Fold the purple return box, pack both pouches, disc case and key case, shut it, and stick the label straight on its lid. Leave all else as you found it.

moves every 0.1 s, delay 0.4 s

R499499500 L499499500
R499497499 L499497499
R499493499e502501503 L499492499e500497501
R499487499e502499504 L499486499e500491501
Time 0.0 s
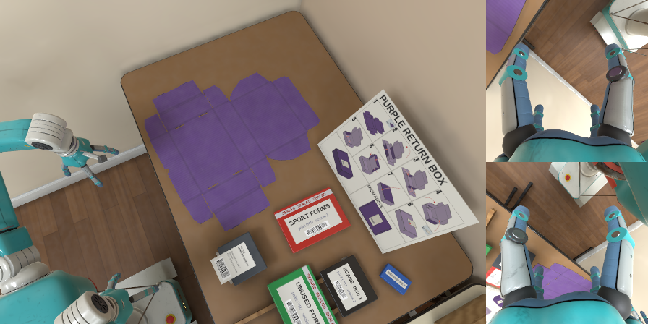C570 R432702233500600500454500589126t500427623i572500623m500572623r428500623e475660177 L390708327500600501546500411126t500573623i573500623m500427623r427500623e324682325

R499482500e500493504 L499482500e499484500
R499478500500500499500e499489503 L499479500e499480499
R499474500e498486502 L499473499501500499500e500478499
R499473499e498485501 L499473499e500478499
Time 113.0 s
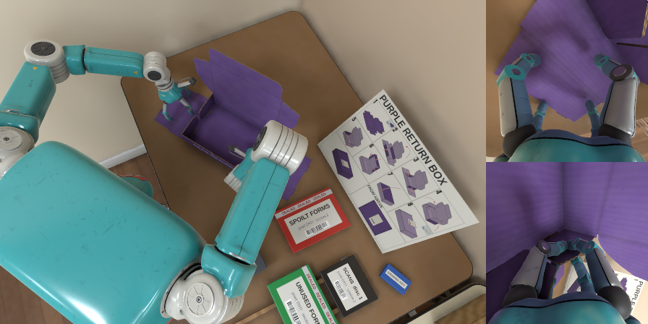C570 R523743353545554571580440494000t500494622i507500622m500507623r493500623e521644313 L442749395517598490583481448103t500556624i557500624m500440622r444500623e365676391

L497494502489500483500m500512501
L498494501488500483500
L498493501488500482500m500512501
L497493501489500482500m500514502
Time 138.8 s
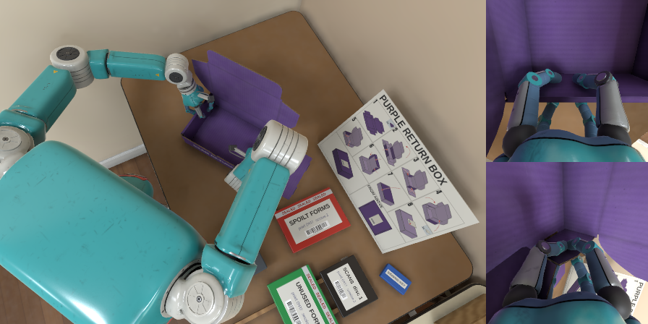C570 R523743354545554572580441495000t500494622i507500622m500507623r493500623e521644313 L465744388527595484521478405020t500520620i520500621m500487618r487500618e380679389

L504500498504499508500t500489494m500516489
hold
L503500499501500501500
hold
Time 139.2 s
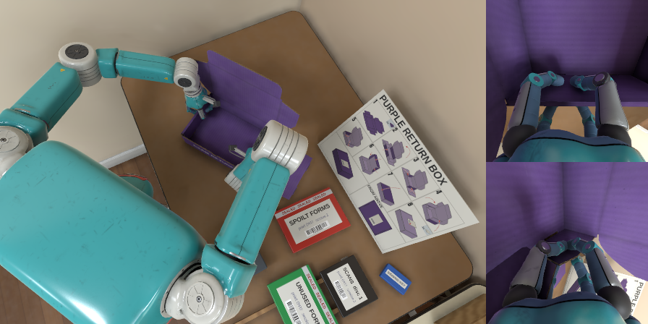C570 R523743354545554572580441495000t500494622i507500622m500507623r493500623e521644313 L465744388508600495523493403013t500515618i515500619m500489618r489500617e390676388

hold
R501509497502500499500t500524481i467500470m500465468r535500468
R500508495501500499500t500509495i486500492m500486492r514500492e503511500
Rt500499500i501500500m500501500r499500500e503512500
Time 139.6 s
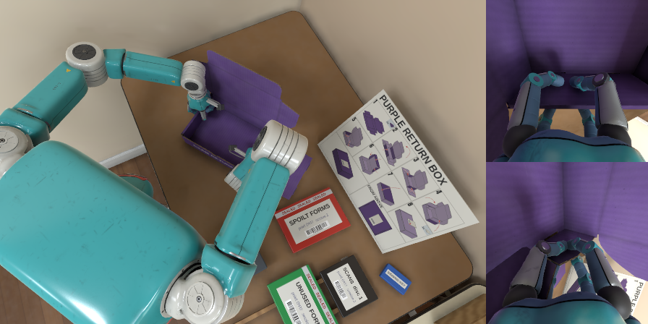C570 R523743354545554571580440495000t500494622i507500622m500507623r493500623e521644313 L465745387501600499524499403012t500515618i515500619m500489618r489500617e394674387

Rt500498500i502500500m500502500r498500500
Rt500497500i503500500m500503500r497500500 L502499498
Rt500497499i504500499m500503499r496500499
R500507496502500498500t500492500i508500500m500509499r491500499
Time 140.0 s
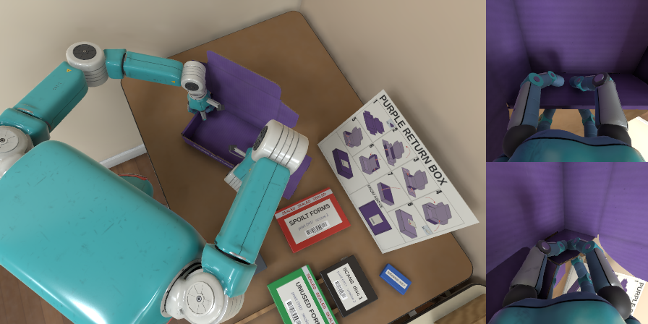C570 R523743353545554571580441495001t500493622i507500622m500507623r493500623e521644313 L465745388501600499524499403012t500515618i515500619m500489618r489500617e394674387

R500506496t500490500i508500500r490500499
Rt500495501i505500501m500505500r494500500
Rr498500501
R500505496t500495501i507500501m500506501r494500501
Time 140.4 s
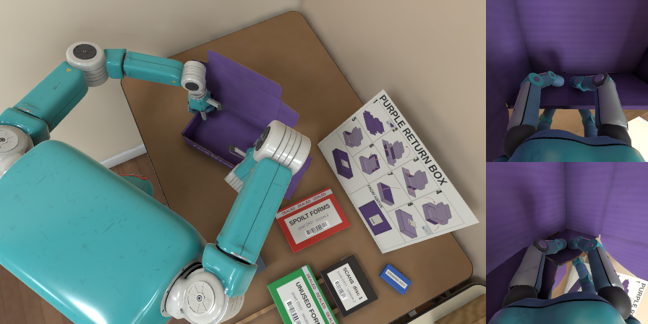C570 R523743353544556570581441495009t500489622i511500623m500511623r489500623e522644312 L465745388501600500524499403012t500515618i515500619m500489618r489500617e394674387

R497502492t500490500i511500500m500511500r490500500
R493498486m500510500r491500500
R489491480
R483485478502500499500t500498500
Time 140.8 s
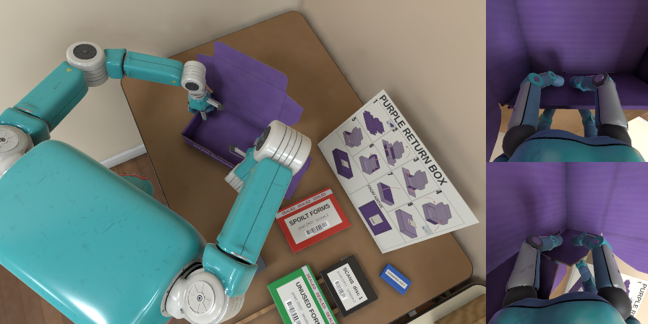C570 R523744353544556570581442496023t500482623i518500623m500518623r481500623e522644312 L465745388501600500524499403012t500514618i515500619m500489618r489500617e394674387

R475482483498501503500t500499500
R470482490494503508500
R469485499492504511500
R469488505490504513500e496476496
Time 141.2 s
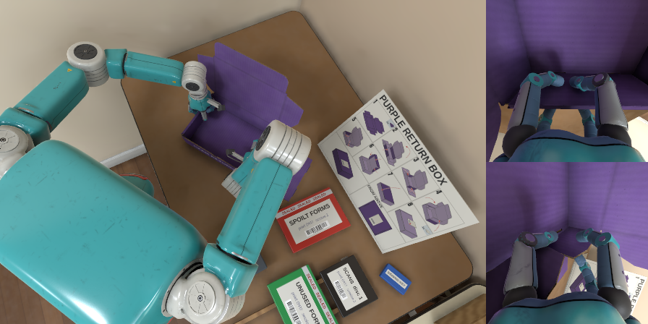C570 R520742348545555570581441495042t500472623i528500623m500528623r472500623e522644313 L466745387501600499523499403012t500514618i515500619m500489618r489500617e394674387

R468489508490504515500e494478496
R466490508490505515500
R467490508489505515500
R469490508489504515500
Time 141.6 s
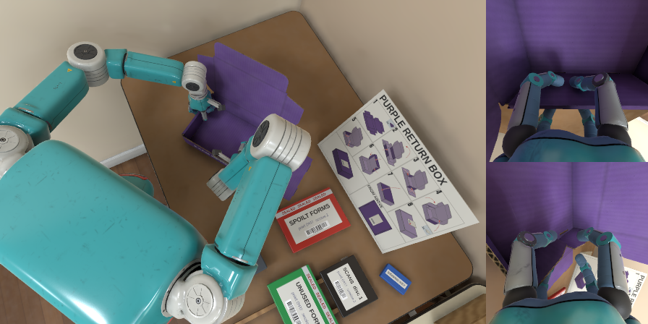C570 R508735344541565564586450496044t500471623i529500623m500529623r471500623e520635312 L466745387501600499523499403012t500514618i515500619m500489618r489500617e394674387

R469489508490504514500
R469489507489504514500e494489498
R468490507489504515500e494492499
R468490508490504515500
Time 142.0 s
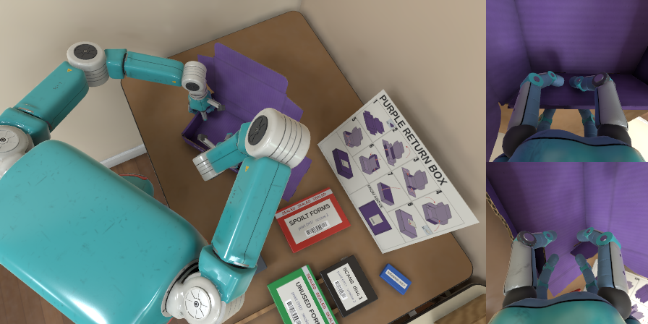C570 R494731347528582550595470497044t500471623i529500623m500529623r471500623e518627310 L466745387501600499523499403012t500514618i515500619m500489618r489500617e394674387

R469490508490504515500
R468491507489504515500
R467495509490504513500
R466500510491503511500
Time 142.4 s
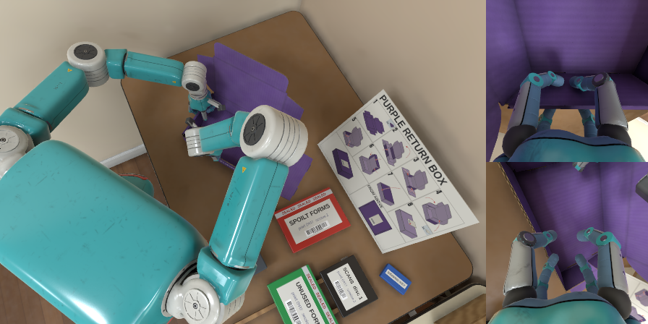C570 R479727350511593534599491494044t500471623i529500623m500529623r471500623e515622309 L466745387501600499524499403012t500514618i515500619m500489618r489500617e394674387

R469508511495502507500
R475514511498501504500
R482512509
R490508506
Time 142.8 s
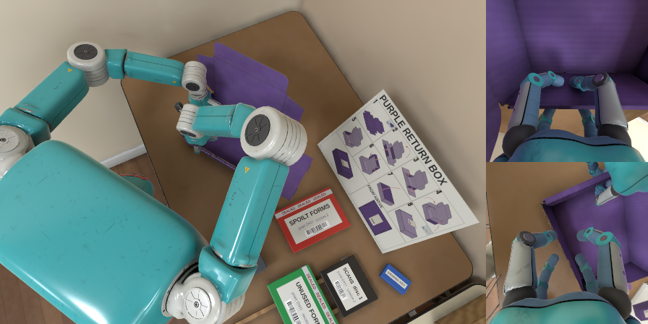C570 R465724354492598520599511488044t500471623i529500623m500529623r471500623e516627311 L466745387501600499524499403012t500514618i515500619m500489618r489500617e394674387

R495504502
R499500500
hold
hold
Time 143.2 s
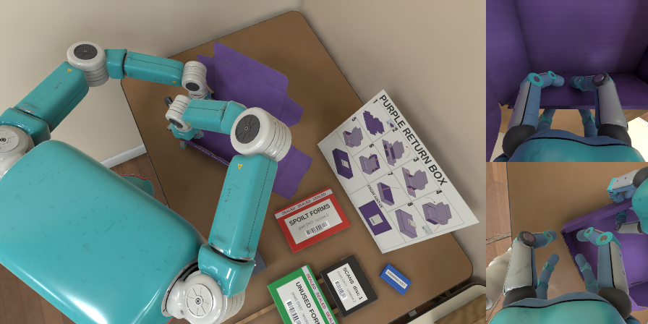C570 R454729359485598514597517485044t500471623i529500623m500529623r471500623e510636316 L466745387501600499524499403012t500514618i515500619m500489618r489500617e394674387

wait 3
R499498499
hold
hold
R500500499
R501502499501499499500
R502504498502499499500
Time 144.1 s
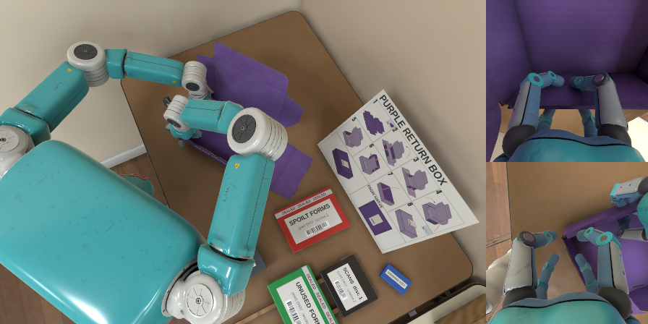C570 R452730360485598515597517485044t500471623i529500623m500529623r471500623e509637316 L466745387501600499524499403012t500514618i515500619m500489618r489500617e394674387

R501505498
R500505499
R500503499500500499500
hold
hold
